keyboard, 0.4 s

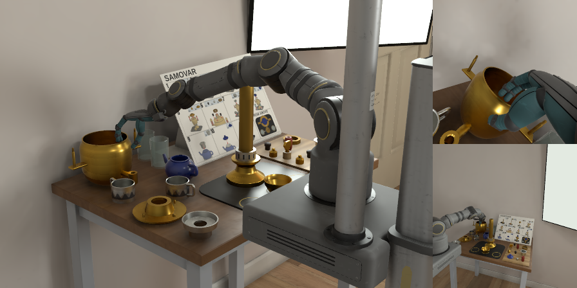R -253 600 1646, -35 93 -6, -85 -29 44, 34, tips 13 16 104, 20 63 105, 6 63 105. Base. Camera 730, 0 35 94, 100 1 0

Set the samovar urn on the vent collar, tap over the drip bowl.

> a1 f24 x1
